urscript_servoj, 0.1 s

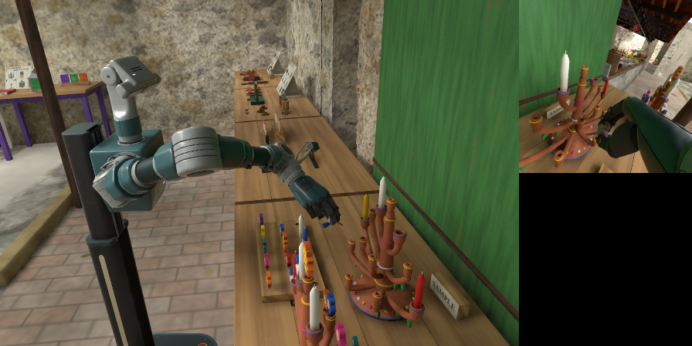R joints 120 29 -126 102 -120 89 -35, 639 -171 227, 46 -6 -89, 36 -90 25, 9, tips 15 34 124, 23 58 125, 6 59 125, -10 43 56, -22 41 51. Torso joints 665. Base. Camera 525 -1064 759, -8 91 -40, 100 6 -6
servoj([2.0953, 0.5132, -2.1940, 1.7789, -2.1004, 1.5450, -0.6075])
rq_move(230)
set_thumb([0.015, 0.034, 0.124])
set_index([0.023, 0.058, 0.125])
set_middle([0.006, 0.059, 0.125])
set_ring([-0.010, 0.043, 0.056])
set_little([-0.022, 0.041, 0.051])
set_torso([0.665])
set_base([0.000, 0.000, 0.0000])

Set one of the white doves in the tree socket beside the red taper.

servoj([2.1020, 0.5749, -2.2177, 1.7914, -2.2244, 1.4905, -0.7678])
rq_move(255)
set_thumb([0.017, 0.050, 0.119])
set_index([0.023, 0.049, 0.123])
set_middle([0.006, 0.052, 0.122])
set_little([-0.021, 0.041, 0.052])
